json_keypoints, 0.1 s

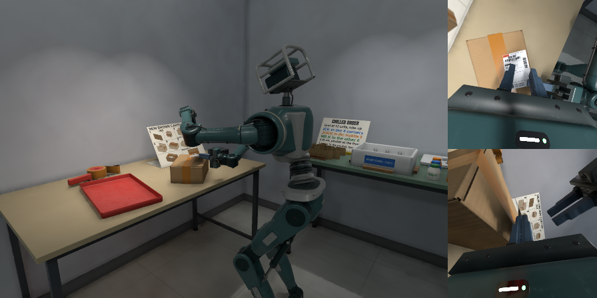R 514 19 145, 100 0 0, 0 1 100, 0. L 556 -3 222, 2 -50 -87, -100 -4 0, 30. Base. Camera -367 1244 552, 50 -83 -24, -86 -51 0
{"right": {"points": [394.5, 19.0, 144.1, 514.5, 19.1, 134.6, 514.4, 19.2, 154.6]}, "left": {"points": [553.0, 56.4, 325.8, 530.6, -4.5, 221.8, 580.6, -2.4, 221.9]}, "base": [0.0, 0.0, 0.000]}

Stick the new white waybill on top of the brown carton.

{"right": {"points": [393.8, 18.6, 126.4, 513.8, 19.1, 116.9, 513.8, 19.2, 136.9]}, "left": {"points": [558.4, 46.3, 318.7, 536.2, -14.6, 214.6, 586.1, -12.5, 214.7]}, "base": [0.1, 0.1, 0.000]}
